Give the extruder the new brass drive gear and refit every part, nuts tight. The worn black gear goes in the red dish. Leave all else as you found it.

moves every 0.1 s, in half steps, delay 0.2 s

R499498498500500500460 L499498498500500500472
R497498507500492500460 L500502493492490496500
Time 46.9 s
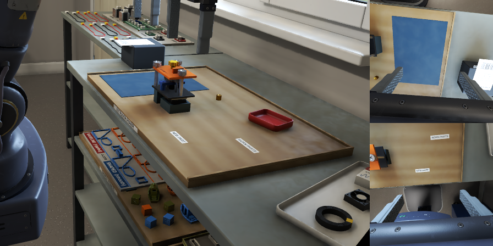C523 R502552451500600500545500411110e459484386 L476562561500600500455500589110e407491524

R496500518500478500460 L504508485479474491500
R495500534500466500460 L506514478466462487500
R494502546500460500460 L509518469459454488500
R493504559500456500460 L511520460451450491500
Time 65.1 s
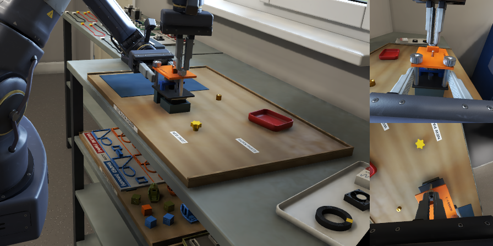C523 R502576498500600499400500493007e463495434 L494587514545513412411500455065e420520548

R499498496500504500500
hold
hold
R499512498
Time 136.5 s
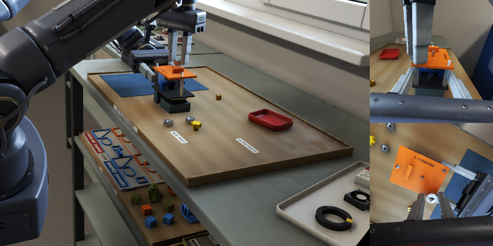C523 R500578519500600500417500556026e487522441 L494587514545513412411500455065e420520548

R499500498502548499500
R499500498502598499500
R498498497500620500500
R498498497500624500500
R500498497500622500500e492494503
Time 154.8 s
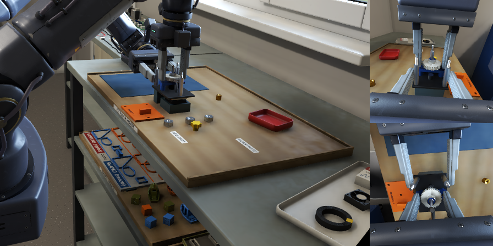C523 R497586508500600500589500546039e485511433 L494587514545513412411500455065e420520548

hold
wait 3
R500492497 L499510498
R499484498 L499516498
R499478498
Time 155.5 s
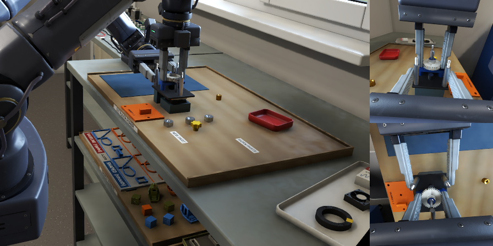C523 R497586508500600500589500546039e485511432 L494587514545513412411500455065e420520548

R499472498 L499518498
R499472498 L499518498504500502500
R499464498500500500500
R500466497
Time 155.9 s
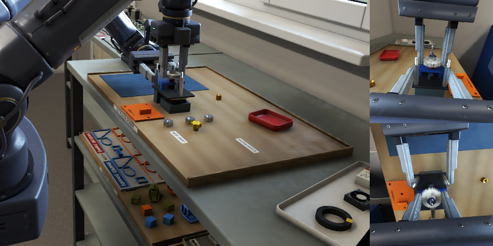C523 R497584508500600500589500546039e484510432 L494587514545512411411501455065e420521548

R499470498
R500476497
R500486497
R500488497
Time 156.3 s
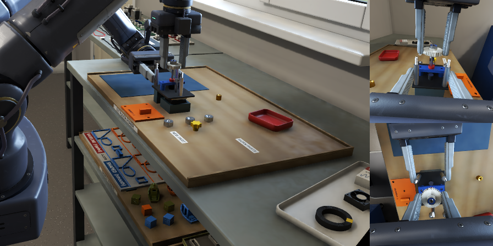C523 R497578508500600500589500546039e483509432 L494587514544511411411500455065e420521548

R500488497
R500488497
R499488498 L499516498
R499488498 L499510498
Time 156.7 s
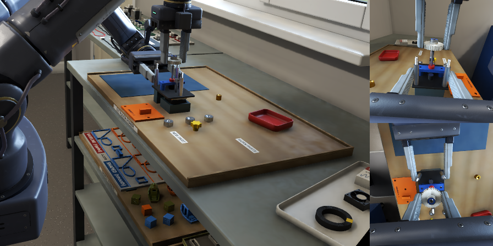C523 R497575508500600500589500546039e482508432 L494587514544511411411500455065e420521548

R500490497 L499504498
R500492497 L499502498
hold
hold
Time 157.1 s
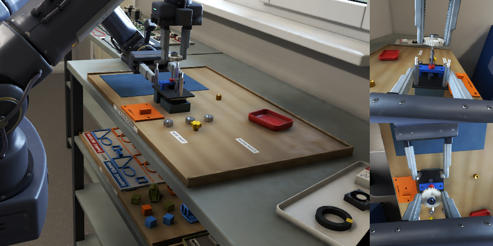C523 R497574508500600500589500546039e482508432 L494587514545512411411500455065e420521548

hold
R500490483
R500484463
R501490437
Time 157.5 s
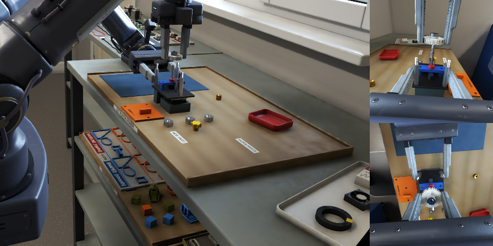C523 R497573507500600500589500546039e482507430 L494587514545512411411500455065e420520548

R501504416
R503522394
R503538382e508476403
R503558382e505484412
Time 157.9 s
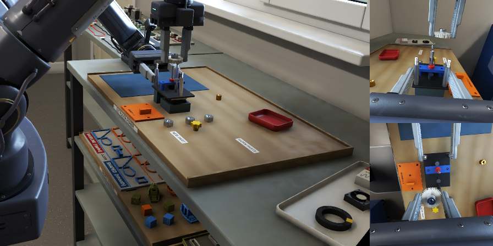C523 R498573494500600500589500546039e482502420 L494587514544513411411500455065e420520548

R502574387
R501582413
R500586436
R500574466
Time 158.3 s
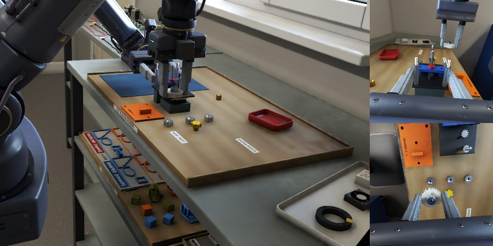C523 R498586470500600500589500546039e482497401 L494587514545513411411500455065e420520548

R499562481
R500540493
R499522496
R499508498
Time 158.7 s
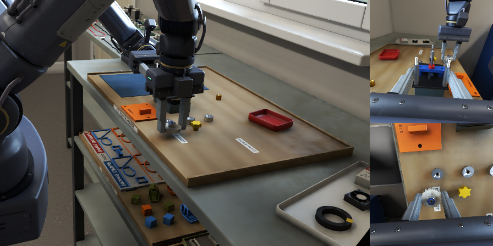C523 R499601463500600500589500546039e485499398 L494587514545513411411500455065e420520548

hold
hold
R500508500500502500510
hold
hold
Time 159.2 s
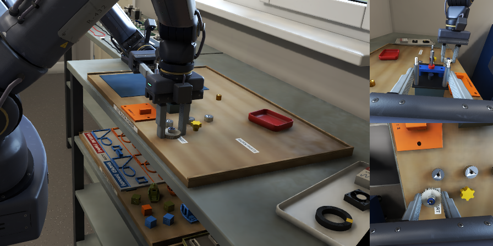C523 R499603463500600500589500546039e486500399 L494587514545513411411500455065e420520548

hold
hold
hold
R504504502
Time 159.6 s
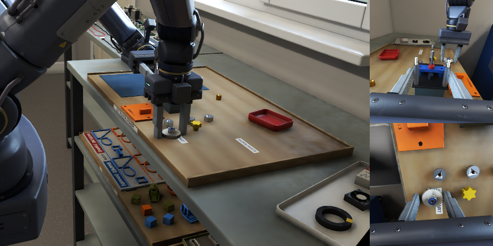C523 R498603463500600500589500546047e486500399 L494587514545513412411500455065e420520548

R504494502
R503480500
R499462498
R497440507
R497418517
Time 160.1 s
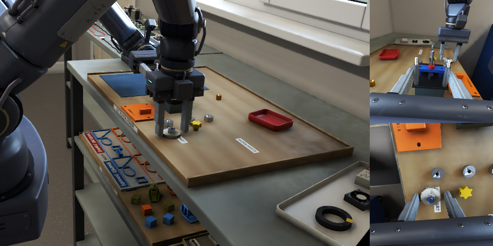C523 R499601463500600500589500545049e486500399 L494587514544513411411500455065e420520548

R498410541500500500521
R497414574
R494434601
R493452616
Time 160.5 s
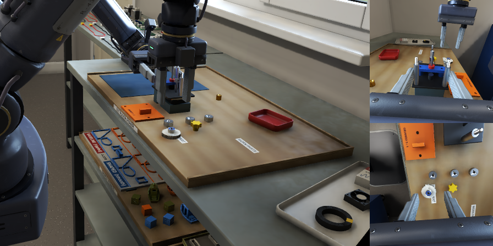C523 R499584470500600500589500545049e481496398 L494587514545513411411500455065e420520548

R495470620
R496484617
R495494600
R496500570
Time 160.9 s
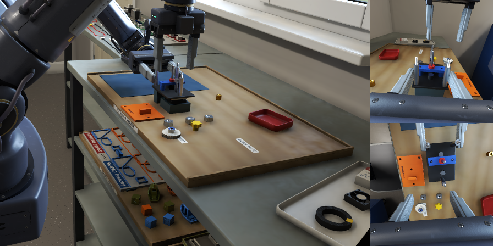C523 R498575494500600500589501545070e483500416 L494587514545513411411500455065e420520548

R499500543e500526542
R498500518e503516518
hold
hold
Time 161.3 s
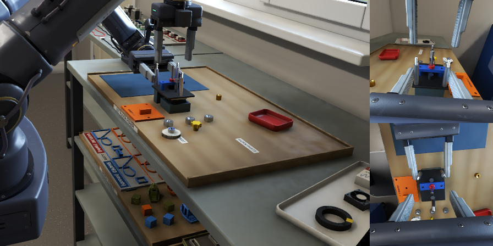C523 R497574508500600500589500545070e482507431 L494587514545513411411500455065e420520548

hold
R500516497
R500536497
R500552497
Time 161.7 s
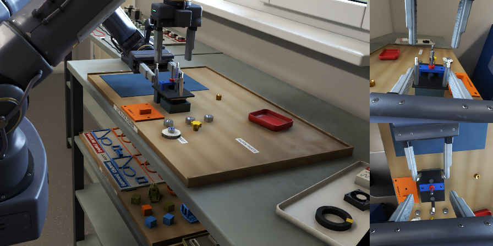C523 R497575508500600500589500545070e482508431 L494587514545513411411500455065e420520548

R500554497
R499548498
R499534498
R499520498
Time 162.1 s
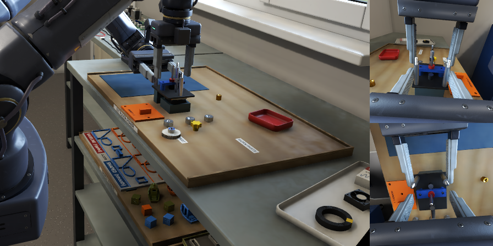C523 R497586508500600500589500545070e484511432 L494587514545513411411500455065e420520548

hold
hold
R500500497500500500460
R500500497500500500460
R499498498500500500460
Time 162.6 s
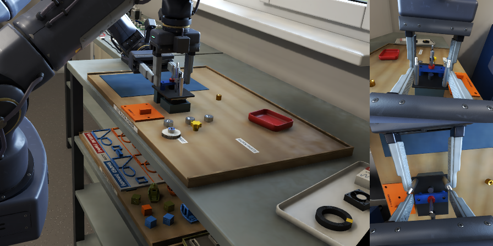C523 R497589508500600500589500545070e485512433 L494587514545513411411500455065e420520548

hold
R498498497500500500460
R499498496500500500490
R500498497502500499490
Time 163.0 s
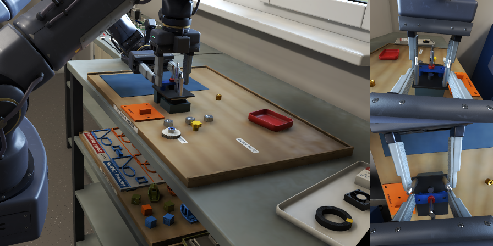C523 R497589508500600500589500545061e485512433 L494587514545513411411500455065e420520548

R499500498502500499490
R499500498500500500500
hold
hold
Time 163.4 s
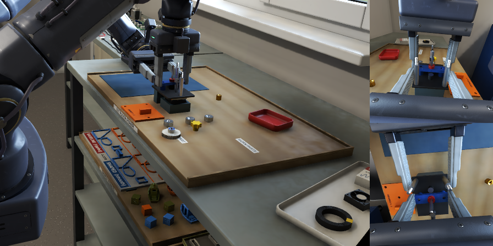C523 R497589508500600500589500545061e485512433 L494587514545513411411500455065e420520548

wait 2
R499488498
R499476498
R499464498
R499458498
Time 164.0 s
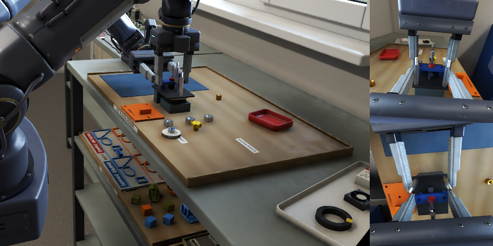C523 R497588508500600500589500545061e485512433 L494587514545513411411500455065e420520548

R499452498
R499452496
R499454496
R502454496
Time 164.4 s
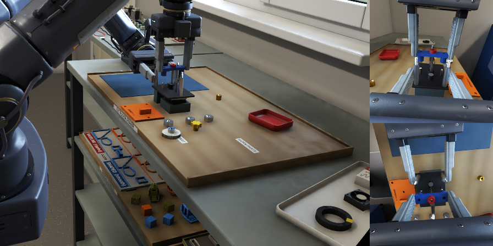C523 R497579508500600500589500545061e483509432 L494587514545513411411500455065e420520548

R515462484
R532474469
R552490450
R566508438
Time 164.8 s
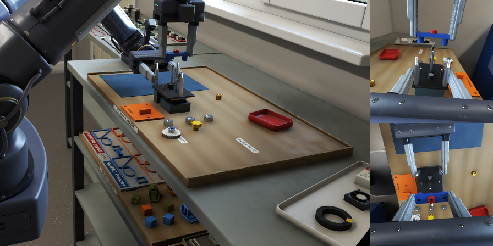C523 R499571506500600500589500545061e482507430 L494587514545513411411500455065e420520548

R576528430e535510450
R579544428
R576560430
R564570441
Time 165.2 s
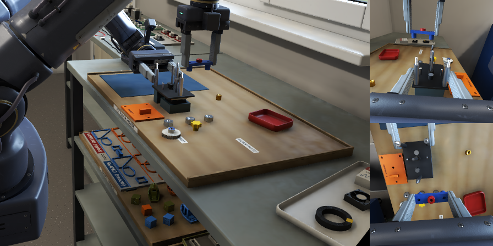C523 R514574493500600500589500545061e487506421 L494587514545513411411500455065e420520548

R548578453
R531576468
R517566483
R509552491
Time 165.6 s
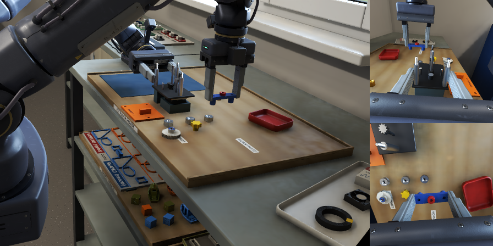C523 R526590482500600500589500545061e493511413 L494587514545513411411500455065e420520548

R500536497
R499518498
R499508498
R499502498
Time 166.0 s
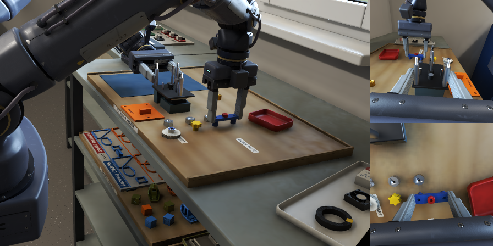C523 R528600481500600500589500545061e496515413 L494587514545513411411500455065e420520548

hold
hold
R499500498500500500510
R499500498500500500509
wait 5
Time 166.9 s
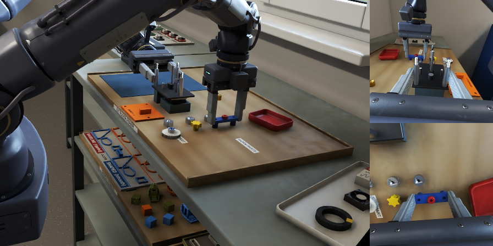C523 R528600481500600500589500545061e497515414 L494587514545513411411500455065e420520548

hold
R499492498
R499480498
R499462498
R499446498
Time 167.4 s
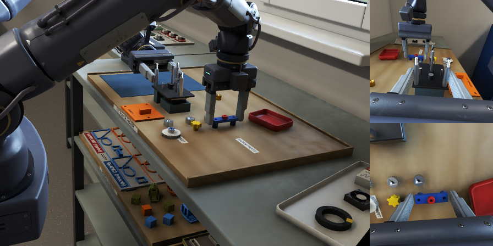C523 R528600481500600500589500545070e496515413 L494587514545513411411500455065e420520548

R489428508503500500500
R470414524505500504500
R445416547507500503460
R418434571508500504460e477484529
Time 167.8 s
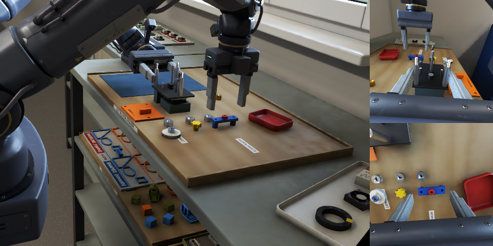C523 R527587482500600501589500545070e493510413 L494587514545513411411500455065e420520548

R401458584508500504460e480492541
R402476586508500504460
R413488575508500504464
R432496559508500504500
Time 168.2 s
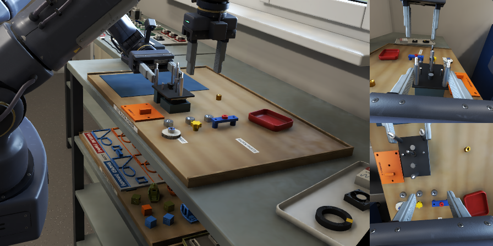C523 R512575495497600506589500545053e489507418 L494587514545513411411500455065e420520548

R459498535507500503500
R481498514
hold
hold
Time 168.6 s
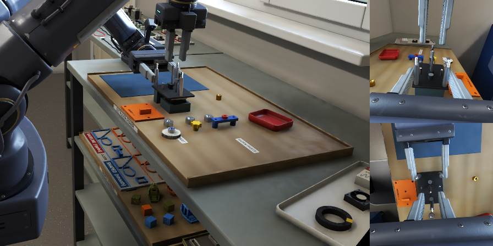C523 R497574508495599511589500545019e485507425 L494587514545513411411500455065e420520548

hold
hold
R499520496
R499542496
R500558497
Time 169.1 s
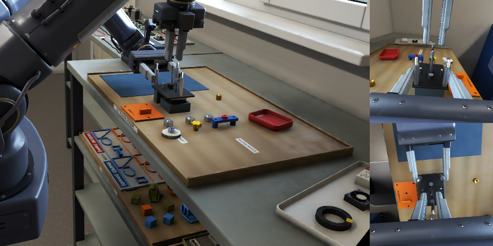C523 R497574509495599512589500545017e485507425 L494587514545513411411500455065e420520548

R499562498
R499554498
R500540497
R500522497
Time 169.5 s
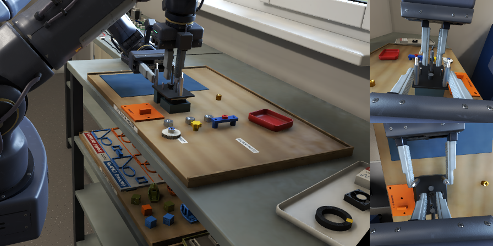C523 R497587509494599511589500545017e487510426 L494587514545513411411500455065e420520548

R499506498
hold
R498500497501500502483
hold
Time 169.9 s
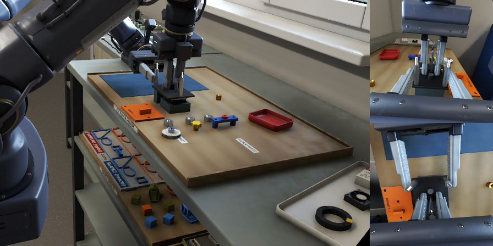C523 R497591509495599511589500545017e488511427 L494587514545513411411500455065e420520548

R499498498500500500500
hold
hold
hold
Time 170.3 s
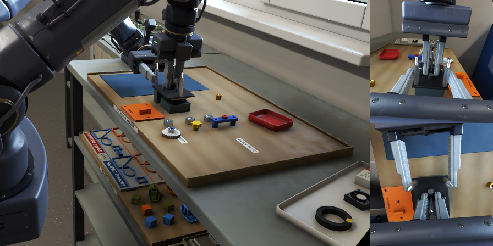C523 R497591509494599512589500545012e489511427 L494587514545513411411500455065e420520548

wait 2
R499488498
R499476498
R499464498
R499456498
R499454498
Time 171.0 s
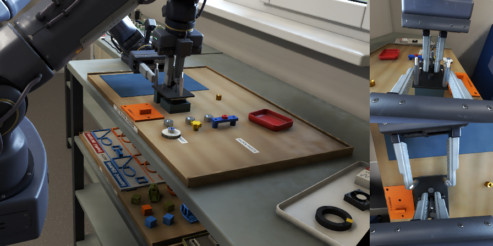C523 R497587509494599512589500545012e488510426 L494587514545513411411500455065e420520548

R499454498
R499454498
R504454495500502500500
R526462488500514500500
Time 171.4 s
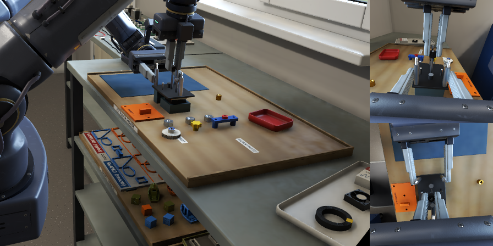C523 R497579509494599511589500545012e486508426 L494587514545513411411500455065e420520548

R553474481500528500500
R583498472500534500500
R607520464500536500500e532528487
R618538459500536500500
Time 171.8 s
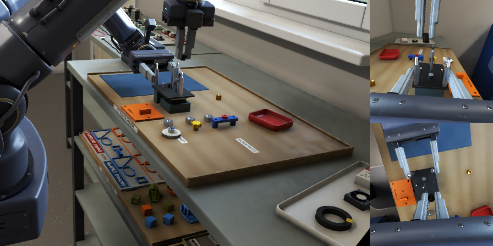C523 R505572506496599512594500533012e485506424 L494587514545513411411500455065e420520548

R614546460502534499500
R612548461500534497500
R612550461499536498500
R607550464500536500500
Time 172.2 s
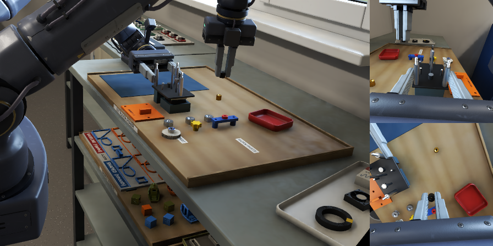C523 R529580498499599513600500508012e492513422 L494587514545513411411500455065e420520548

R597548467502534499500
R576538472500534497500
R555526480500534497500
R526512491500522500500
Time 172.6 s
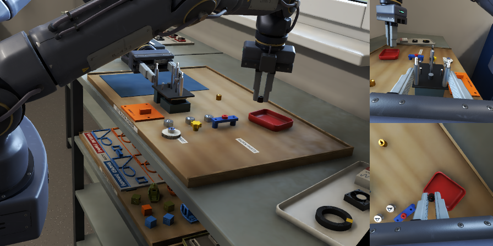C523 R551591491502599513598500481012e499524424 L494587514545513411411500455065e420520548

hold
R499498498
hold
R497502500
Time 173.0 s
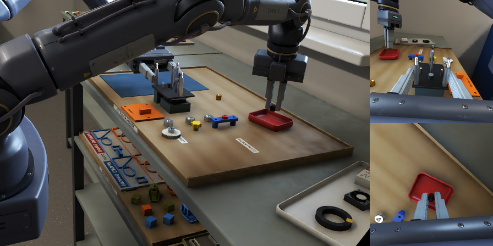C523 R557593489504599512595500469012e500529425 L494587514545513411411500455065e420520548

R496518501
R496534501
R499536498
R499526498
R499512498
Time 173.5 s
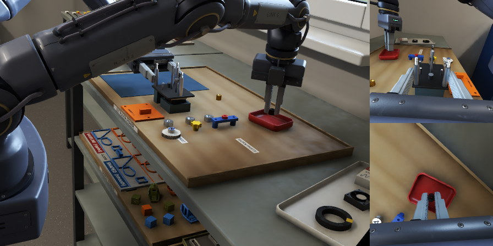C523 R556597490504599512595500469012e501530426 L494587514545513411411500455065e420520548

hold
hold
R499498498500500500510
R499498498500500500505
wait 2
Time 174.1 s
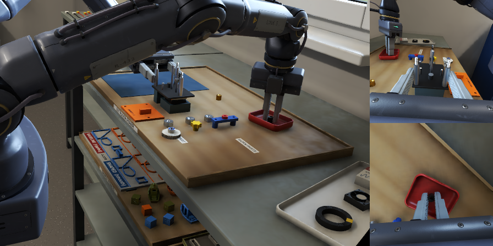C523 R556601490504599512595500469012e501531426 L494587514545513411411500455065e420520548

hold
hold
hold
R499492498
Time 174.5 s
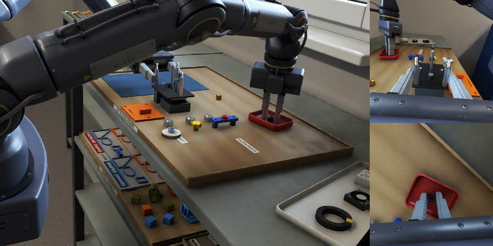C523 R556601490504599512595500469017e501531426 L494587514545513411411500455065e420520548

R499486498
R499476498
R495472504502500499500
R473474534503500498500
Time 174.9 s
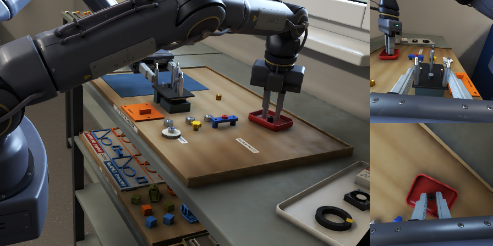C523 R556599490503599512595500469017e501531426 L494587514545513411411500455065e420520548

R446480569503500498509
R425488594506500498500
R421498599506500498500
R421502599506500498500
